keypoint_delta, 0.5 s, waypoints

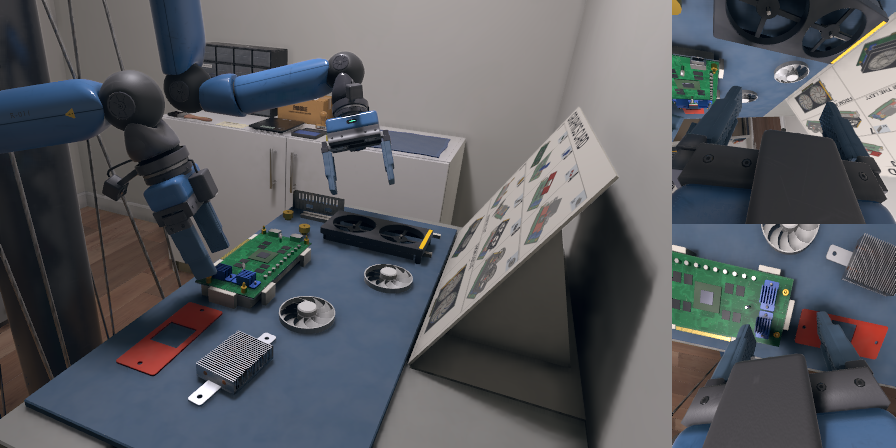R -157 317 583, 40 92 -3, 1 -4 -100, 74. L 62 267 798, 18 77 -62, 96 -26 -5, 94. Base. Camera 1253, 2 41 91, 100 -6 0

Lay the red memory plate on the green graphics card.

R498505429421501539526508573 L500500500 B500500500
